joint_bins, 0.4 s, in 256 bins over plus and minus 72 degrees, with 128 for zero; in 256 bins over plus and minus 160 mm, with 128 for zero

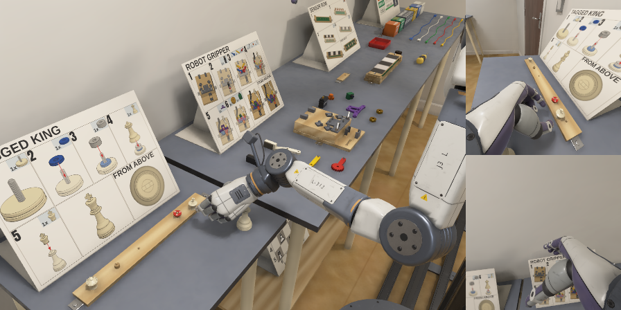R joints 86 44 -78 124 -145 69 -56, 576 -46 491, 39 65 -66, 91 -39 15, 96, tips 15 -12 123, 21 106 124, 4 106 125, -13 107 122, -28 104 102. L joints -2 22 -20 93 -34 -62 135, 534 331 55, 69 -8 -72, -13 -99 -1, 18, tips 15 -24 124, 15 -70 125, 6 -43 74, -10 -40 66, -21 -39 60. Torso joints 905. Camera 81 928 719, 44 -69 -57, -83 -56 3

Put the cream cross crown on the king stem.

128 128 128 128 128 128 128 255 128 128 128 128 128 128 128 128 128 128 128 128 128 128 128 138 125 125 112 127 133 132 49 128 128 128 128 128 128 128 128 128 128 128 128 128 128 128 128
